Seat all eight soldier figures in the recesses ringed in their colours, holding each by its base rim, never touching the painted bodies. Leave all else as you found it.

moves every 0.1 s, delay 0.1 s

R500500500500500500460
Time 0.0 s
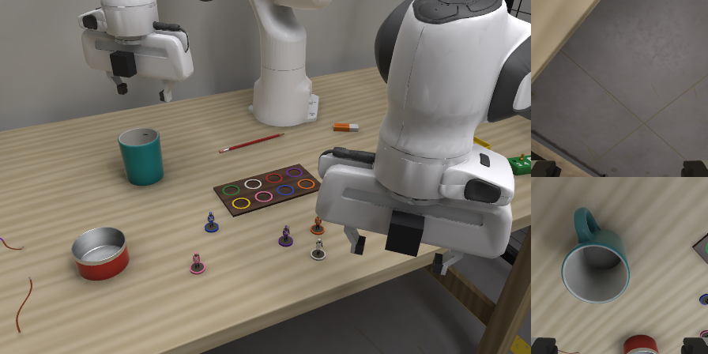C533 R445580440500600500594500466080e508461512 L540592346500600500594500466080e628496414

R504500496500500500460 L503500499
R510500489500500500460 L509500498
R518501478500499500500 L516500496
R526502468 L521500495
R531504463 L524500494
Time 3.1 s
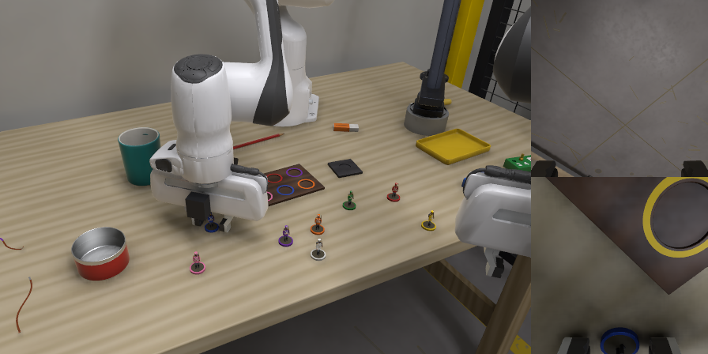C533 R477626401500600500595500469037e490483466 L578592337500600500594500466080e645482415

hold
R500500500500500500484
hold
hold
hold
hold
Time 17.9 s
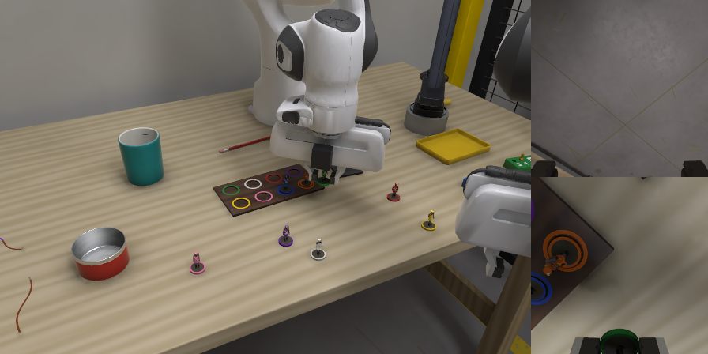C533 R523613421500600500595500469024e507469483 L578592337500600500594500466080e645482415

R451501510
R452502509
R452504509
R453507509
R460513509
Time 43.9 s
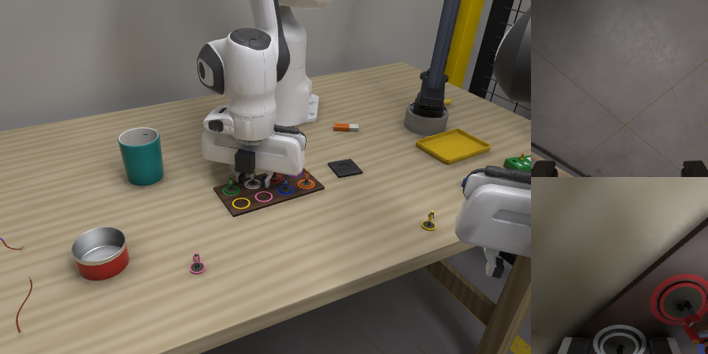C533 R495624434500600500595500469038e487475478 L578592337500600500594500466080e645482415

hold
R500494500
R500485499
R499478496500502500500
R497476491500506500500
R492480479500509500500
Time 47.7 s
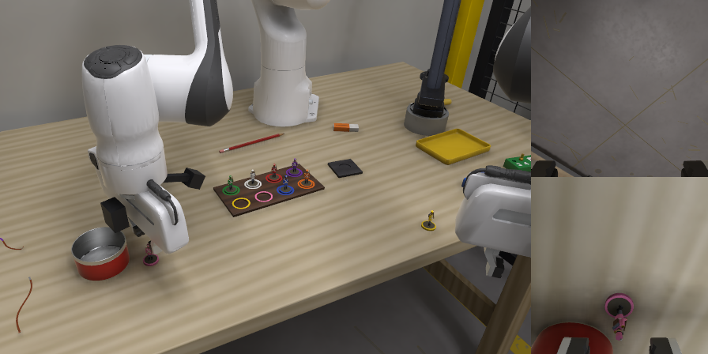C533 R455618380500600500567500426038e470492468 L578592337500600500594500466080e645482415

R501519500
R500513500
R499507500
R501504500
hold
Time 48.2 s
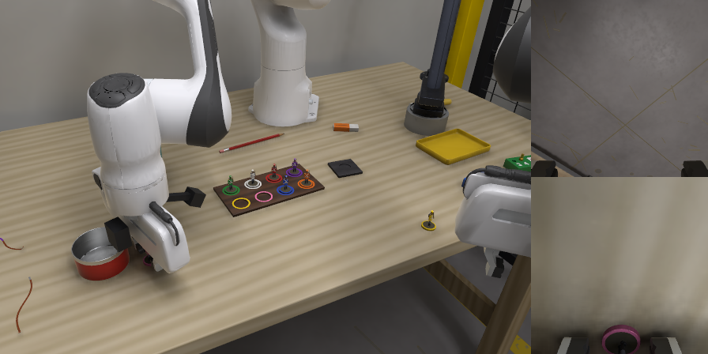C533 R455625381500600500567500426038e469496465 L578592337500600500594500466080e645482415

hold
R500500500
hold
R500500500500500500484
hold
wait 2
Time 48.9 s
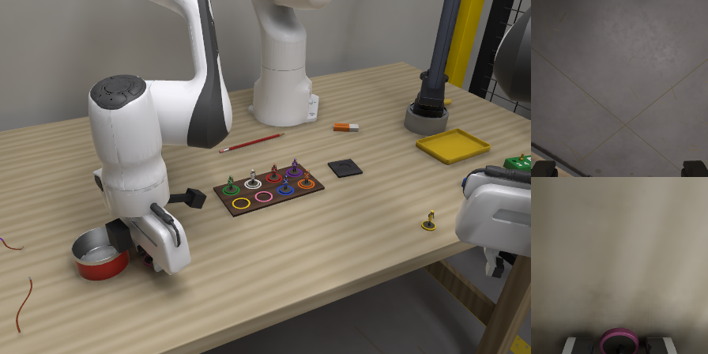C533 R455626381500600500567500426024e469496465 L578592337500600500594500466080e645482415

R500498500
R500490500500499500500
R503481502500498500500
R512474511500495500500
R522473522500491500500
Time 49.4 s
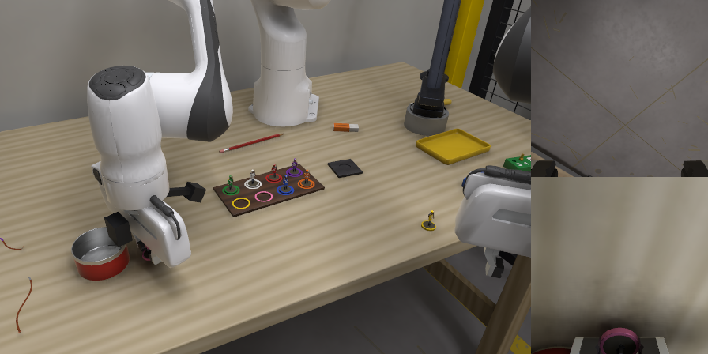C533 R456620382500600500569500427024e471490469 L578592337500600500594500466080e645482415

R530480529500490500500
R536491533501490500500
R538498535501489500500e514481516
R538500536500489500500
R538501536501489499500
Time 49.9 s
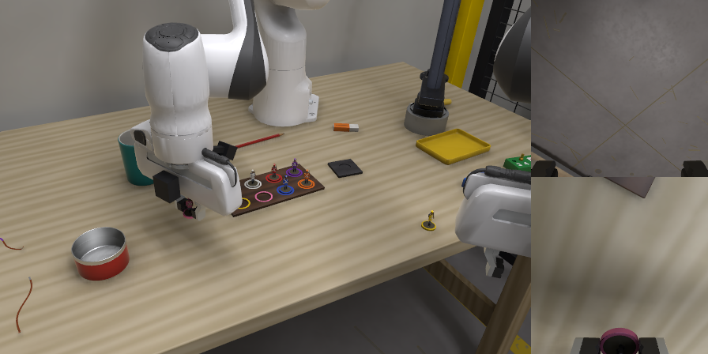C533 R474612399499600499582500443024e481477479 L578592337500600500594500466080e645482415

R539502536501489499500
R538505536501490500500
R537509534500489500500
R531514529500489499500
R525518523501490499500
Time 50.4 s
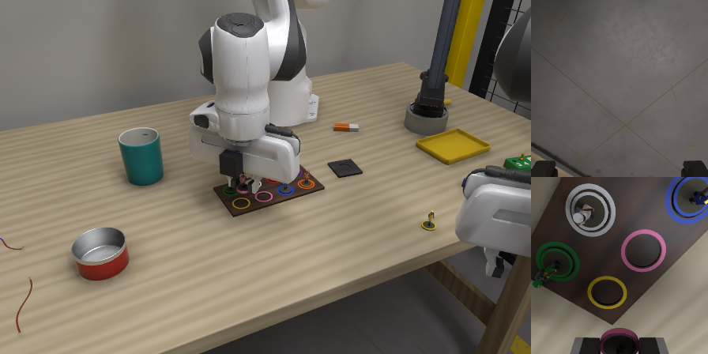C533 R495615418499600499592500461024e489472482 L578592337500600500594500466080e645482415

R515518514501493499500
R506514506
R501508502500499500500
hold
hold
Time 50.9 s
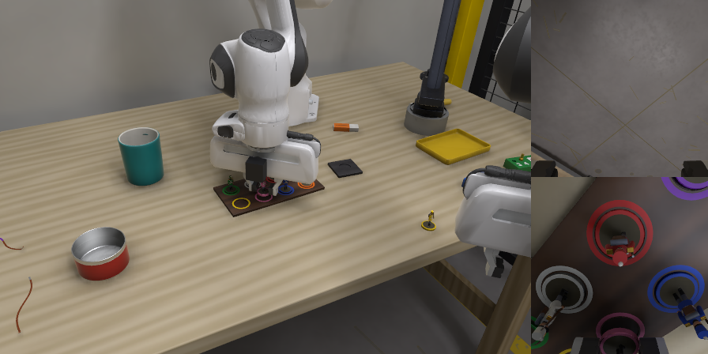C533 R500622423500600500595500469024e489475477 L578592337500600500594500466080e645482415

R500502499
R500504499
R501504500
R501503500
R500503500
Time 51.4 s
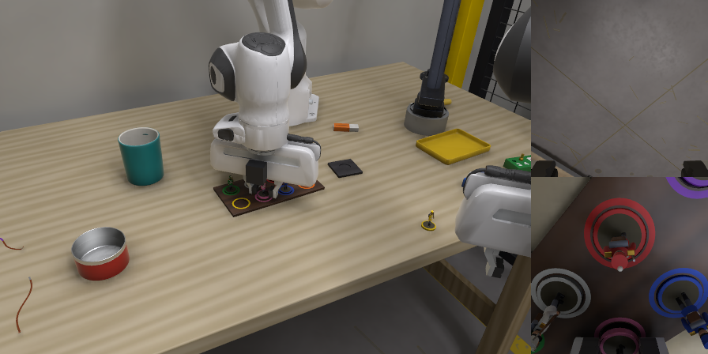C533 R500623423500600500595500469024e488476475 L578592337500600500594500466080e645482415

hold
R500501500
hold
hold
hold
R500500500500500500514
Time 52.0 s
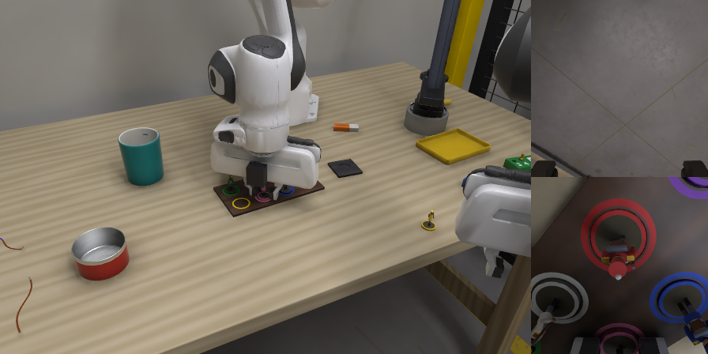C533 R500624423500600500595500469024e488477475 L578592337500600500594500466080e645482415

hold
hold
R500499500
R500495500
R500486500
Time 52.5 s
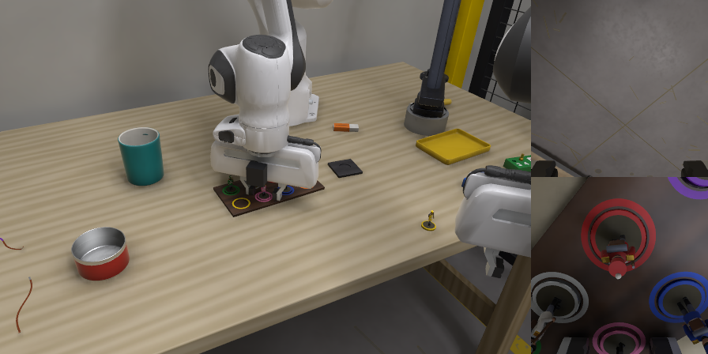C533 R500623423500600500595500469038e489476476 L578592337500600500594500466080e645482415

R502475499
R506463497
R517463495
R532473492
R543484489e519495506
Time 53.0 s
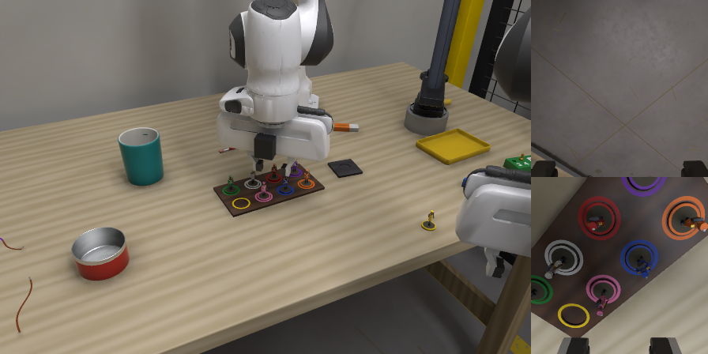C533 R508607421500600500595500469038e500467490 L578592337500600500594500466080e645482415

R547492487 L500500500
R548498487
R549500486
R549500486
R549500487
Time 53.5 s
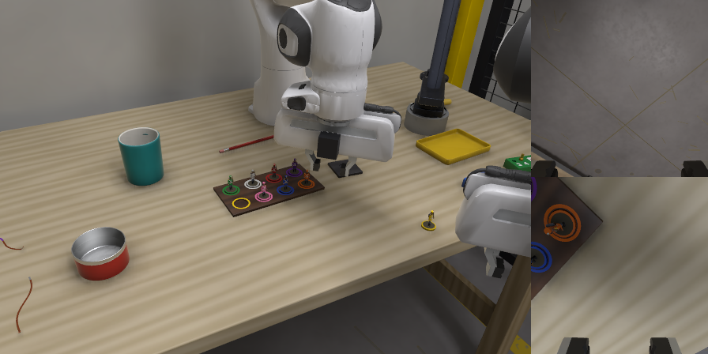C533 R535605414499600500595501469038e503469483 L578592337500600500594500466080e645482415

R549500487
R549501486
R549503486e505515475
R548505487
R544510488
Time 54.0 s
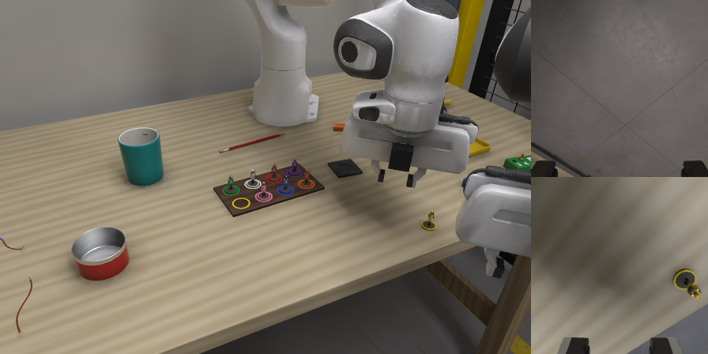C533 R562606406499600500595501469038e507476470 L578592337500600500594500466080e645482415

R537515490
R525517493
R513514497
R503510499
hold
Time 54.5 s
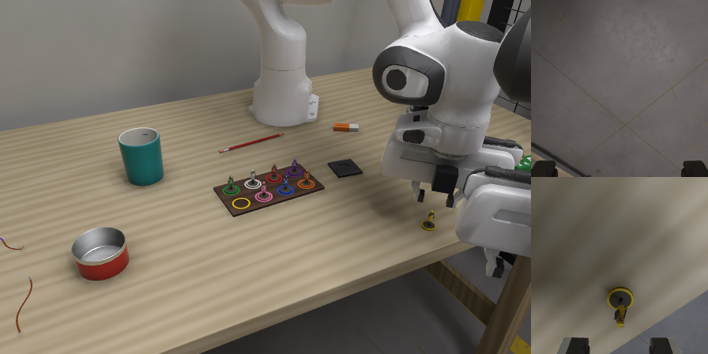C533 R574614403500600500595500469038e512484461 L578592337500600500594500466080e645482415

R499501500
hold
hold
R500506500
R500512500
R500518500
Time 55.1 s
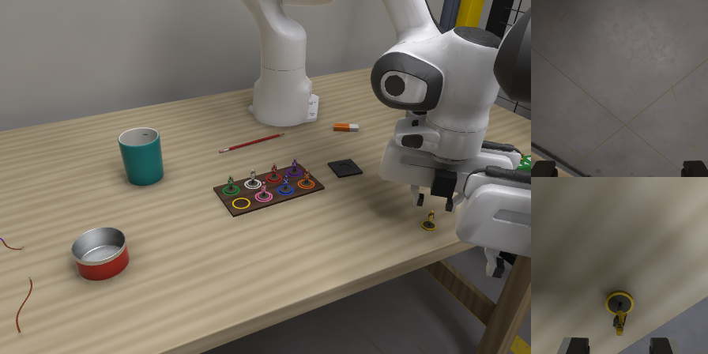C533 R574617403500600500595500469038e513486459 L578592337500600500594500466080e645482415

R500520499
R500519500
R500513500
R500507500
R500504500
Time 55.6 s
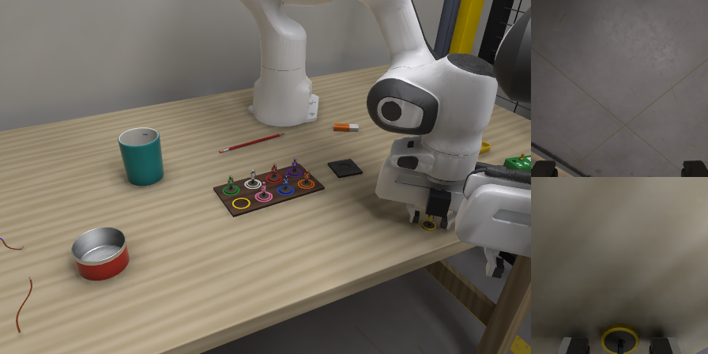C533 R574625403500600500595500469038e514491454 L578592337500600500594500466080e645482415

hold
hold
hold
R500500500500500500484
hold
hold
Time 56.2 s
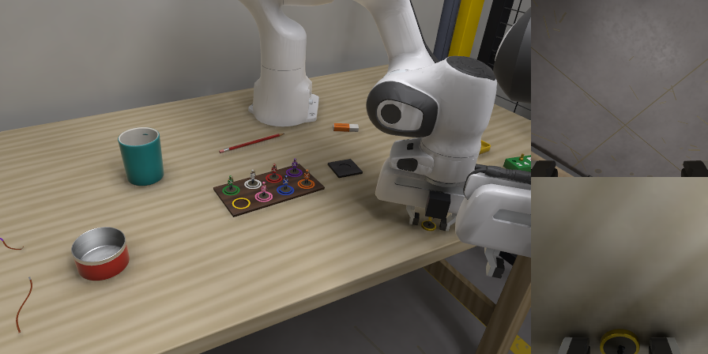C533 R574626403500600500595500469024e514491454 L578592337500600500594500466080e645482415

hold
R500495500
R499485500
R490477501e488484514
R476473505
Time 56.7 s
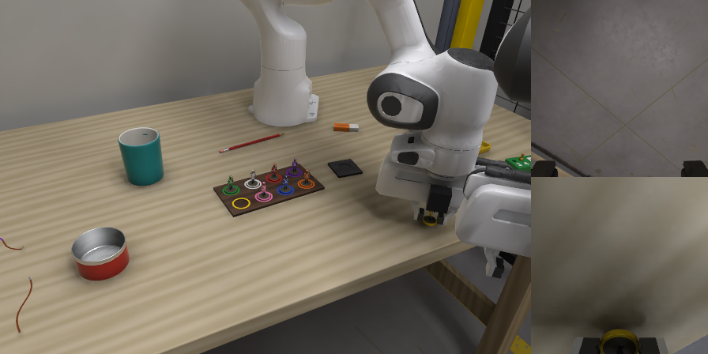C533 R572620403500600500595500469024e512487458 L578592337500600500594500466080e645482415

R463476506
R455485508 L500500500
R449495509
R448500510
R448501510
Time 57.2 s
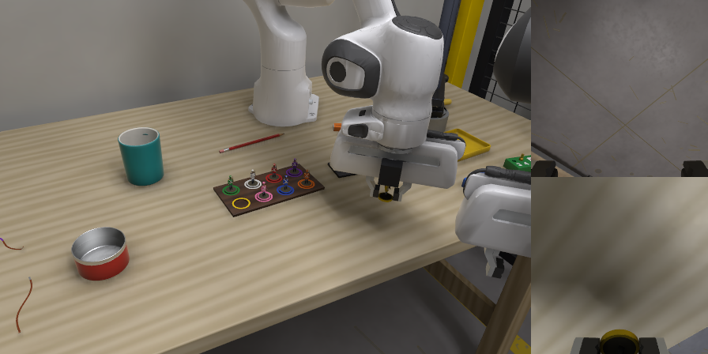C533 R548613407500600499595500469024e503477470 L578592337500600500594500466080e645482415

R449501509
R449500509e482494515
R448500509
R448501509
R449501509
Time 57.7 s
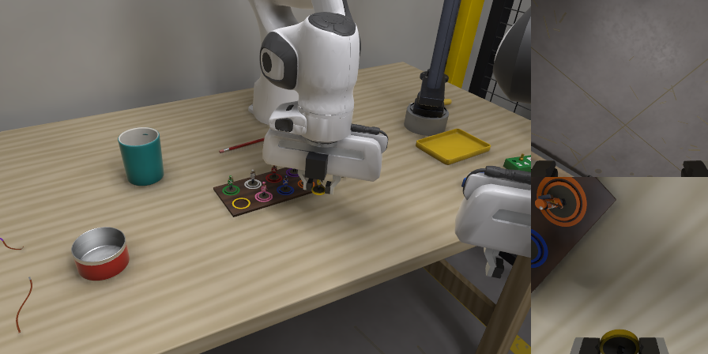C533 R519613412500600500595500470024e494473478 L578592337500600500594500466080e645482415

R449503510
R450506509
R454511508
R462516507
R473517505
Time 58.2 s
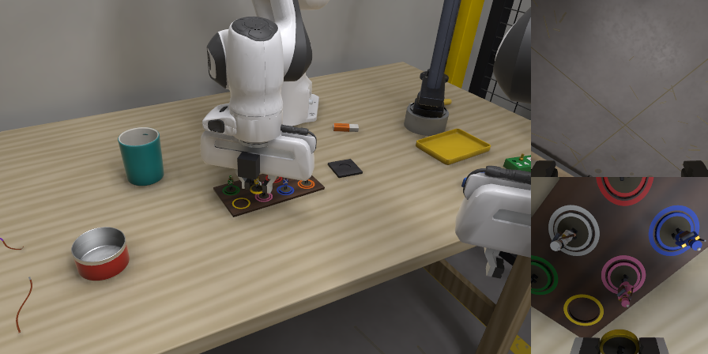C533 R493618417500600500595500470024e485475481 L578592337500600500594500466080e645482415

R486515502
R496510500
hold
R500500500
hold
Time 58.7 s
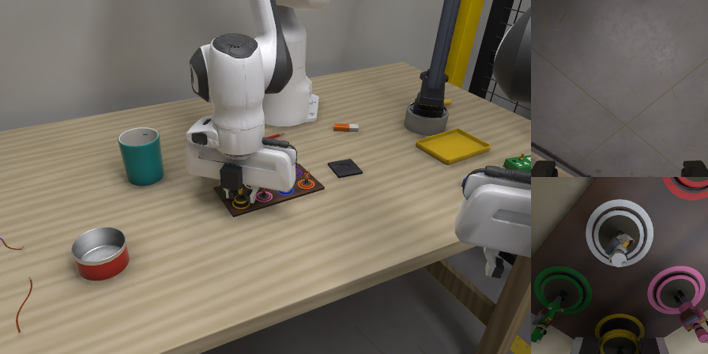C533 R490622418500600500595500469024e482477478 L578592337500600500594500466080e645482415

hold
R500502500
R500504500
R500504500
R500503500
R500503500
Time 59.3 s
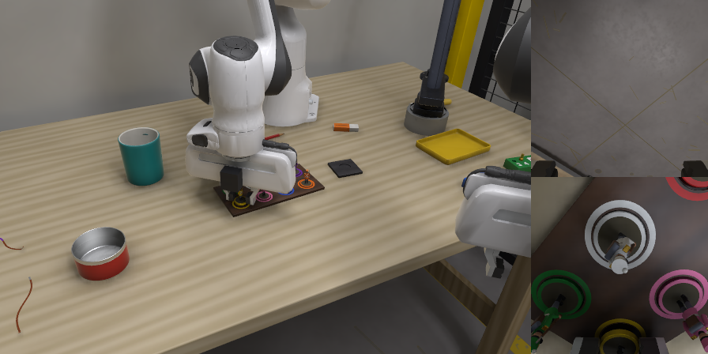C533 R489624418500600500595500469024e482479476 L578592337500600500594500466080e645482415

R500502500
R500501500
hold
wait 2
R500500500500500500514
hold
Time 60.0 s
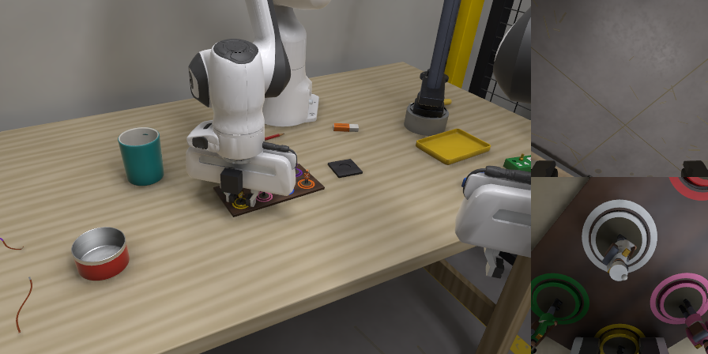C533 R490624418500600500595500469024e481479476 L578592337500600500594500466080e645482415

hold
hold
R500495500
R500487500
R500475499
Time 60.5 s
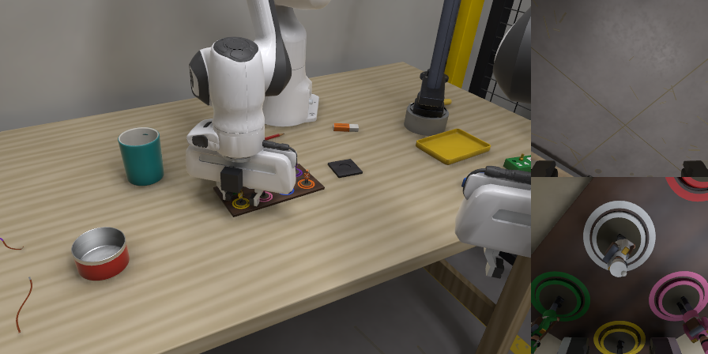C533 R490622418500600500595500469038e482477478 L578592337500600500594500466080e645482415

R500463499e515478532
R500458500
R500460500
R500467500
R500478501
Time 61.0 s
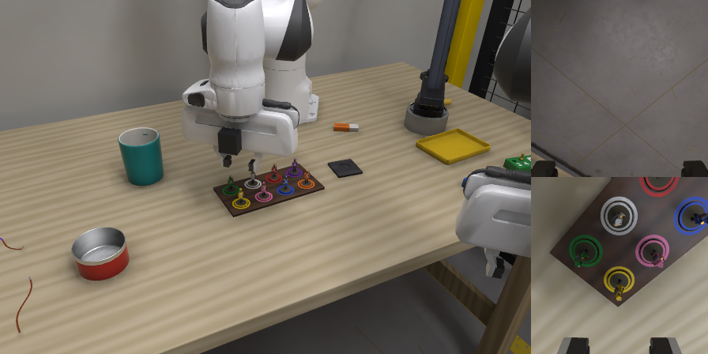C533 R489601418500600499595500469038e498465494 L578592337500600500594500466080e645482415

R500489501
R500496500
R500499500
hold
hold
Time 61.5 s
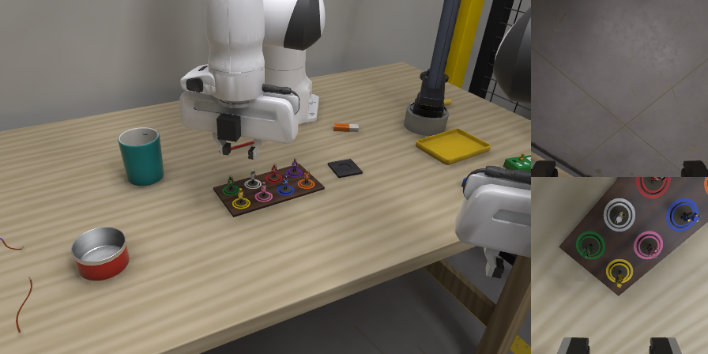C533 R490598418500600500595500469038e503464496 L578592337500600500594500466080e645482415

hold
hold
hold
hold
hold
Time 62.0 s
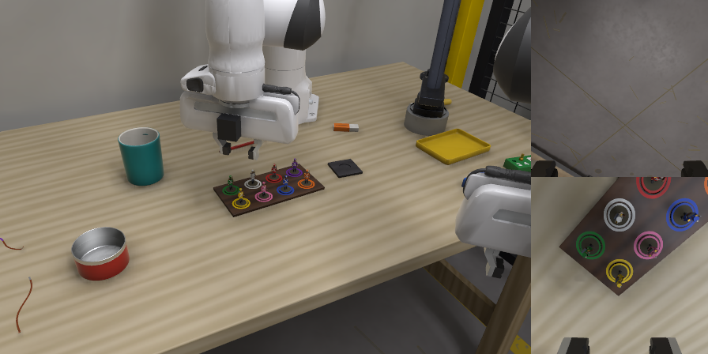C533 R490598418500600500595500469038e503464496 L578592337500600500594500466080e645482415

hold
hold
hold
hold
hold
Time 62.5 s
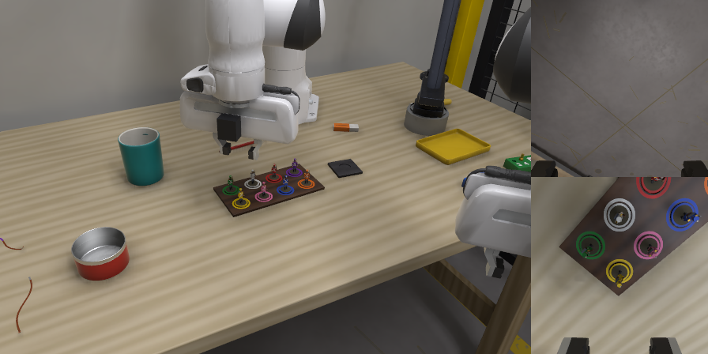C533 R490598418500600500595500469038e503464496 L578592337500600500594500466080e645482415

done
